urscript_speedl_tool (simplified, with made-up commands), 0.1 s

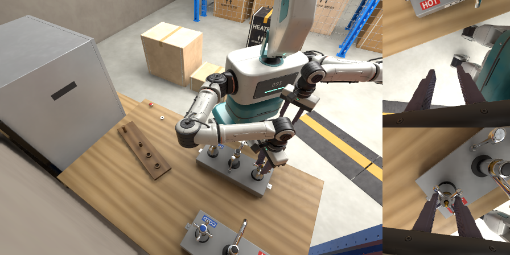R 279 746 384, 0 100 0, -23 0 97, 35. L 413 672 574, 0 100 1, -72 0 69, 45. Base. Camera 870, -2 78 63, 100 3 0

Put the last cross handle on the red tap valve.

right: speedl(in_tool([0.004, 0.001, 0.009, 0.00, 0.00, 0.00]), a=5)
right: rq_move(144)
left: speedl(in_tool([0.000, 0.000, 0.000, 0.00, 0.00, 0.00]), a=5)
left: rq_move(165)
set_base([0.000, 0.000, 0.00])
